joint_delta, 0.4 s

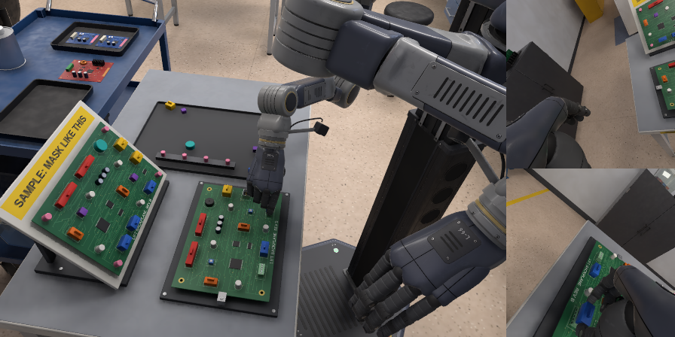R joints -47 -4 17 109 20 -73 -32, 340 13 62, 0 0 -100, 48 88 0, 16, tips 15 25 124, 15 69 125, 6 44 72, -10 41 65, -21 39 58. L joints -11 104 84 127 -71 -102 -114, 328 382 307, 0 0 -100, -100 0 0, 96, tips 15 12 123, 21 -106 124, 4 -106 125, -13 -107 122, -28 -104 102. Torso joints 708. Base. Camera 596 540 751, -26 -66 -70, -94 33 4

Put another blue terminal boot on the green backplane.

R500491497485502523496499t500501500i500499500m500500500r500500500l500500500
